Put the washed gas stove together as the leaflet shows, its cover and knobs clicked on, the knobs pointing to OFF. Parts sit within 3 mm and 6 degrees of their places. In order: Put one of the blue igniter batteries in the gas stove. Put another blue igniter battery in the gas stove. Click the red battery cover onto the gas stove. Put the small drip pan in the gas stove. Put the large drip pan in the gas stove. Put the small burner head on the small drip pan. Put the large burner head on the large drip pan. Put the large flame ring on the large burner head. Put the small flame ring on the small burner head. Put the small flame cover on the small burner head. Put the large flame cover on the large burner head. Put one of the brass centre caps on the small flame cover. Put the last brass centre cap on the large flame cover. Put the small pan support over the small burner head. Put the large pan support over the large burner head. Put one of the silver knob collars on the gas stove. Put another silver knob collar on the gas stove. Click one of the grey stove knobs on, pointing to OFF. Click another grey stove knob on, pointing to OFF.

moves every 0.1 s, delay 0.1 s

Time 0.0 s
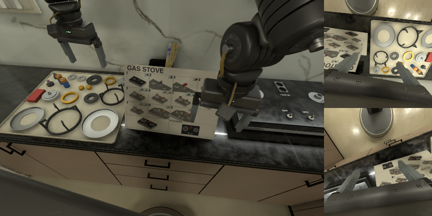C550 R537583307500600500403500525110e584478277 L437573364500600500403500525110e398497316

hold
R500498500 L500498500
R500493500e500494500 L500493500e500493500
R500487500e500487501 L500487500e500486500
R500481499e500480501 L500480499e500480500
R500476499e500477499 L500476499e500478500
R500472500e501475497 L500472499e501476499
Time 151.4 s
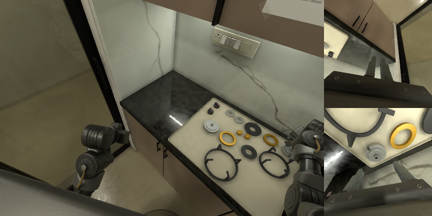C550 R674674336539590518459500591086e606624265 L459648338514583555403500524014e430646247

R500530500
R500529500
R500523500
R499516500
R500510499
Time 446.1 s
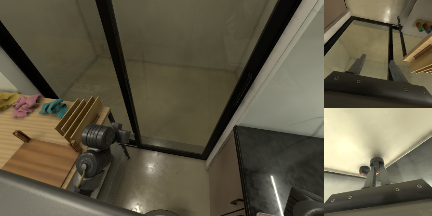C550 R685681239539587530438501578013e605626262 L459648338514583554403500524067e429646248

R459475529500492499500
R450480535501491499500e443532458
R446483538501490499500e445524461
R445483538501490499500
R445484538501490500500
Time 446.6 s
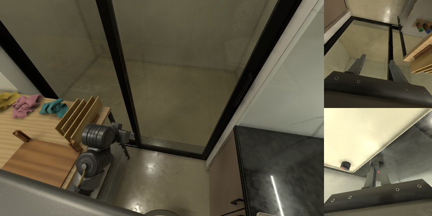C550 R664670255536586535427503569013e581642242 L459648338514583554403500524067e429646249

R446484537502490500500
R446483538502490499500
R446483538502489499500
R446483538502489500500e487500464
R446482537502489500500e496499466
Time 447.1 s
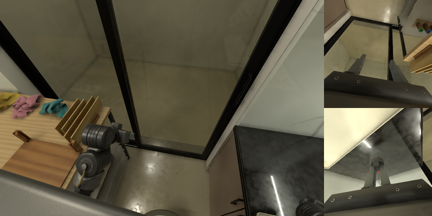C550 R633661276530585543416503554013e563646217 L459648338514583554403500524067e429646248

R446482537502488500500e502498470
R446482537503488500500e506498480
R447483537503488501500
R448484537502489501500
R452485533502490501500
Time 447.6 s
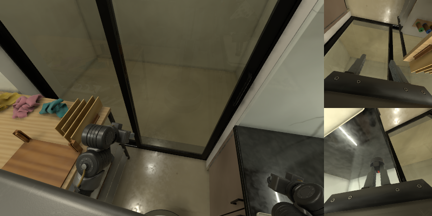C550 R606652295521584550407502536013e568646207 L459648338514583554403500524067e429646249

R458487529502491501500
R466489523502492501500
R473491518501494500500
R485495510501496500500
R495498504
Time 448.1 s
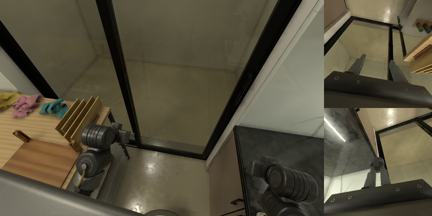C550 R591648305515583554403501526013e570646212 L459648338514583554403500524067e429646248

hold
hold
hold
R500500500 B500500498
B500500493
B500500487
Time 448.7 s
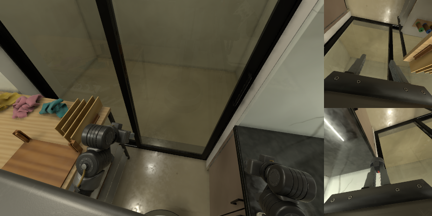C550 R590648305514583554403500524013e569646213 L459648338514583554403500524067e429646248

B500500482
B500500478
L501500500 B500500473
B500500468
R500500499 B500500463
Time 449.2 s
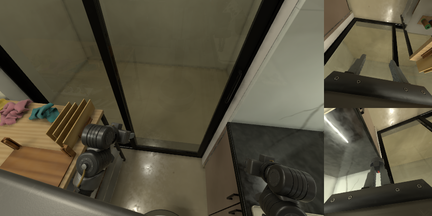C550 R590648305514583554403500524013e569646212 L459648338514583554403500524067e430646249

B500500459
B500500455
B500500450
R501500500 B500500446
L501500500 B500500442
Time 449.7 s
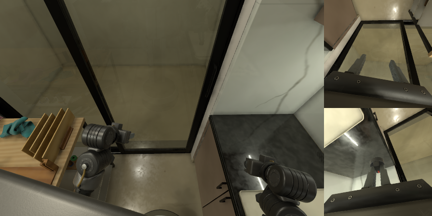C550 R590648305514583554403500524013e569646211 L459648338514583554403500524067e430646250

B500500438
R500499499500501500500 B500500434
B500500431
B500500428
R500500500 B500500425
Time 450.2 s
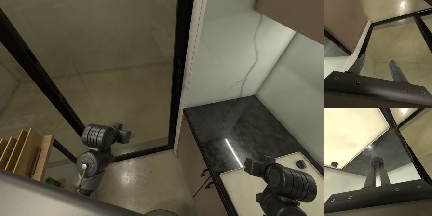C550 R591647305515583554403500525013e570646211 L459648338514583554403500524067e430646250

B500500422
B500500420
B500500417
B500500416
B500500414
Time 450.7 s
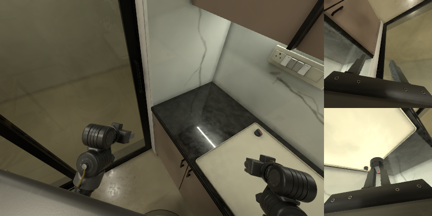C550 R591647305514583554403500525013e570646210 L459648338514583554403500524067e430646251

B500500412
R500500499 B500500410
L501499500 B500500411
B500500410
B500500409
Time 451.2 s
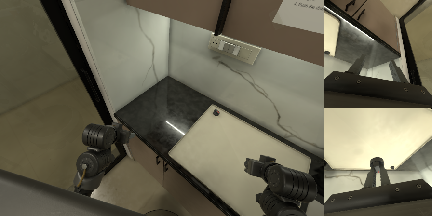C550 R591648305514583554403500525013e570646212 L459648338514583554403500524067e429646249

B500500408
B500500409
B500500410
B500500412
B500500413
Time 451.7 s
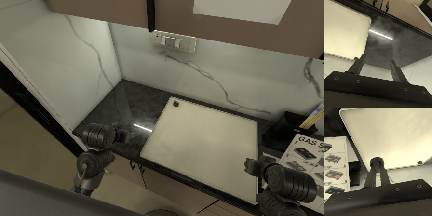C550 R591648305514583554403500525013e569646210 L460648338514583554403500524067e430646251

B500500414
B500500416
B500500418
B500500420
B500500422
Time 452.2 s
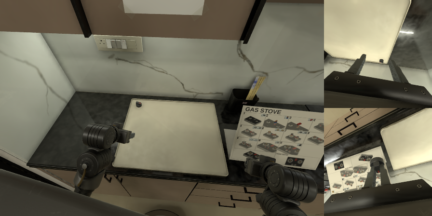C550 R591648305514583554403500525013e570646212 L460648338514583554403500524067e429646249

L499500500 B500500425
B500500427
B500500432
B500500434
B500500438
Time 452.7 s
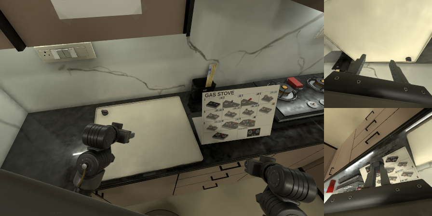C550 R591648305514583554403500525013e570646212 L459648338514583554403500524067e429646249

R500500501 B500500441
B500500446
B500500451
B500500455
R499499500 L499500499 B500500459
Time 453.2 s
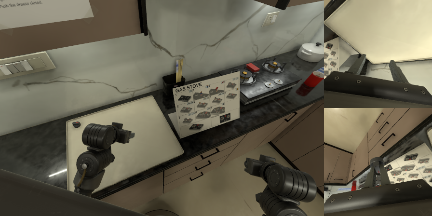C550 R591648305514583554403500525013e570646213 L459648338514583554403500524067e429646249

B500500463
B500500469
B500500473
B500500478
R499500500 B500500483
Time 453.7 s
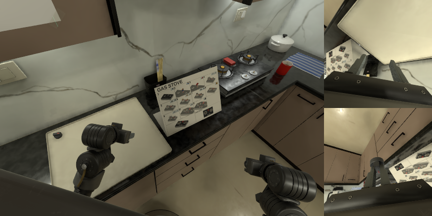C550 R591647305514583554403500525013e570646213 L459648338514583554403500524067e429646249

R499500501500499500500 L499500500 B500500488
B500500493
hold
hold
L484504502499504501460e505500500
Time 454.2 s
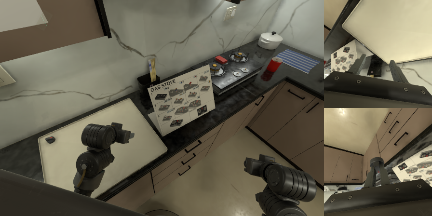C550 R590647305514583554403500524013e569646213 L459648338514583554403500524067e429646248

L468508505498508502500e516502502
L458512506498511502500e525502509
L455513506498512502500
L452513507499513503500
L446514509503514505500
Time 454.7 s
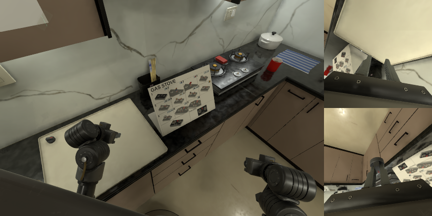C550 R590648305514583554403500524013e569646213 L441653340520585549409499540027e439646255

L441515510507514506500
L437515511511515510500e520495537
L437515511513515513500e517492543
L436516511510515515500
L433517510505514516500e490488546
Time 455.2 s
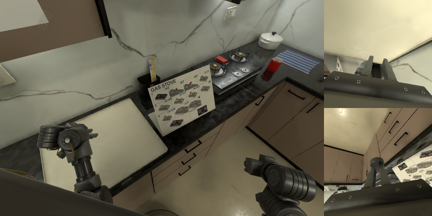C550 R590647305514583554403500524013e569646213 L411660346522579557424478561027e446643275

L432518509499514514500e482486545
L433519508493514511500e472485540
L434519507488515508500e453485530
L435519506484515505500e439483523
L438517504481515499500
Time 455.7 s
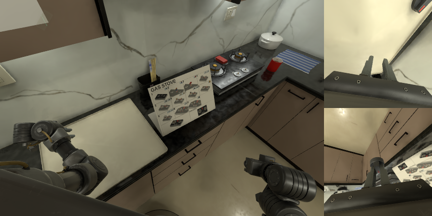C550 R590647305514583554403500524013e569646213 L381669350521586547446470579027e433637291

L443516502479514494500
L448513502483512495500
L452511502489511498500
L460508503495510500500
L470506502498508502500
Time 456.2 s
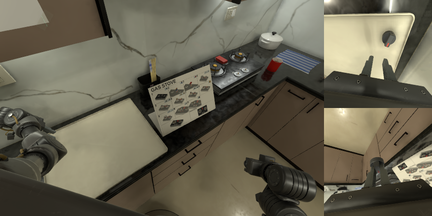C550 R591647305514583554403500524013e570646213 L353677351534593513467499594027e399619303

L483503501
L493501501500501501500
L498500501
hold
hold
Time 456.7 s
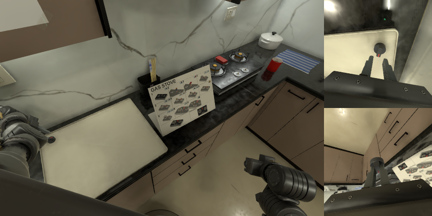C550 R590647305514583554403500524013e570646213 L344679352533594509474500596027e388609306

L502509501500502500500
L502518501500503501500
L501519501
L500514500500501500500
L499509500
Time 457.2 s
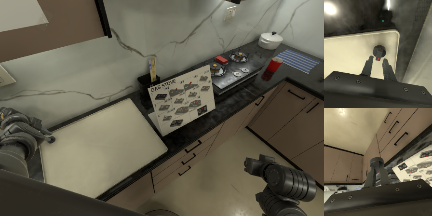C550 R590647305514583554403500524013e570646213 L345684353533594508476500597027e387608306

L500506500
L500503500
L500502500500500500480
hold
hold
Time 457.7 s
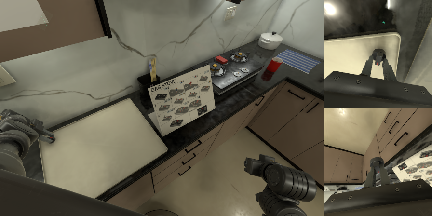C550 R590647305514583554403500524013e569646213 L345688353533594508477500597025e383603306

hold
hold
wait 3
L499489499
L501478498500498501500
L514474498500493501500
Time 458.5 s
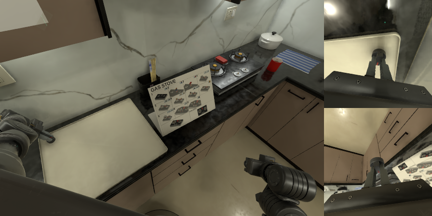C550 R590647305514583554403500524013e570646213 L344685352533594508476500597013e387608306

L528476497499489501500
L538479496501486502500
L544483496504484504500
L549486495508483505500
L555486495511482506500e554538465
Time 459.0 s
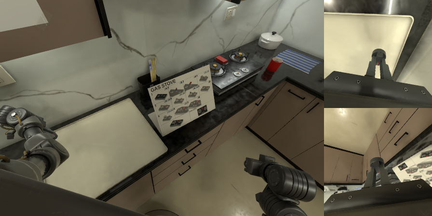C550 R590647305514583554403500524013e570646213 L360674351524595518455494589013e411630296

L560484493513481505500
L563483493512481502500
L563483493511482499500
L564483493509483496500
L564483492506484493500e530512459
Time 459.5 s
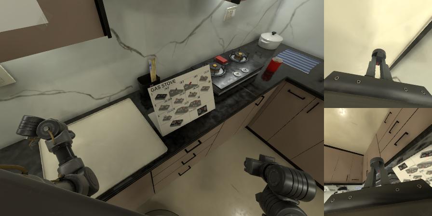C550 R590648305514583554403500524013e569646213 L388666348510591541432476569013e433642280

L564483491504485491500e516509458
L565484490502486490500e507506458
L565483490499487490500e495504462
L565484490498488490500e486502468
L565484490500488490500e485501473
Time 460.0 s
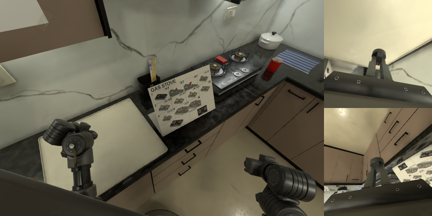C550 R590648305514583554403500524013e569646213 L424657343509587548412485545013e437646255

L563484491502489490500e489500477
L557484492503490491500e489499484
L551486493503492492500e489499491
L541489494502493494500e491499497
L532492496502495495500e494500502
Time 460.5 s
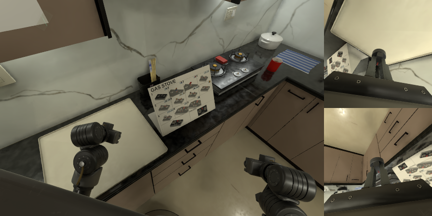C550 R590648305514583554403500524013e569646213 L452650339512584553404496528013e429646248

L519495498e498500502
L508498499500499498500e501500501
Le502500500
hold
hold
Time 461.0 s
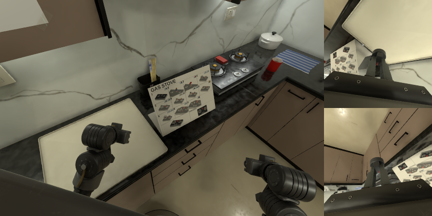C550 R590648305514583554403500524013e569646213 L459648338513583554403500524013e429646248

hold
L499500501
hold
L499500500
hold
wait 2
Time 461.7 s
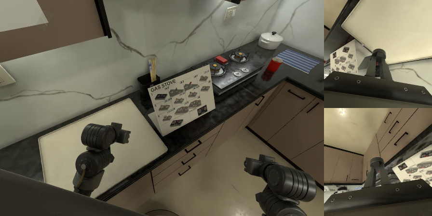C550 R590647305514583554403500524013e569646213 L459648338513583554403500524013e429646248

B500500497
B500500489
B500500477
B500500464
R501500499 B500500453
L502500500 B500500444
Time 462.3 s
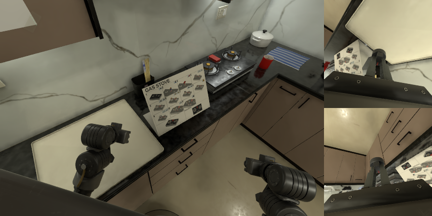C550 R590647305514583554403500524013e570646212 L459648338513583554403500524013e430646250

R501500499 B500500436
B500500428
L500500500500501500500 B500500423
B500500420
R501500499 B500500419
